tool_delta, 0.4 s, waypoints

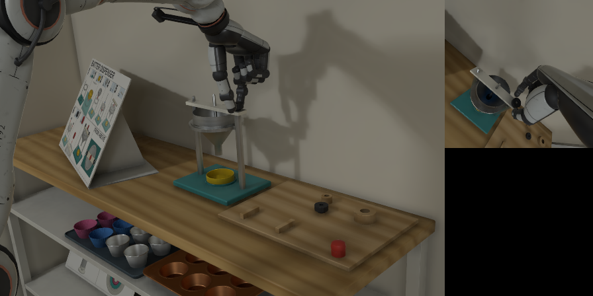R 7 308 1205, 1 100 0, 60 -1 80, 18, tips 14 39 177, 29 93 179, 9 63 99, -14 59 89, -30 57 80. Camera 539, -2 33 94, 100 8 0

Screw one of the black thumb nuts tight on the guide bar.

R500500500501500501483t493518499i508482497m500500500r500500500l500500500
